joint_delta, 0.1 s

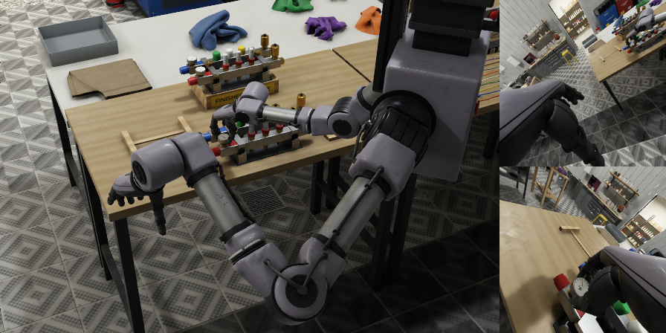R joints 28 6 57 -7 -47 18, 644 -353 104, 5 -1 -100, 96 -28 5, 30, tips 15 25 124, 23 70 125, 5 70 125, -12 43 56, -28 40 51. L joints 23 63 119 80 -86 -3, 480 400 458, 0 0 -100, -82 57 0, 96, tips 15 12 123, 26 -105 124, 5 -106 125, -16 -106 122, -40 -102 103. Torso joints 703. Base. Camera -68 1241 1335, 29 -74 -61, -93 -36 -1

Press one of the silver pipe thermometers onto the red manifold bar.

R501500499501500500485t502520494i499491498m500491497r500500500l500499501 L501500500500499500500t500500500 B500500500
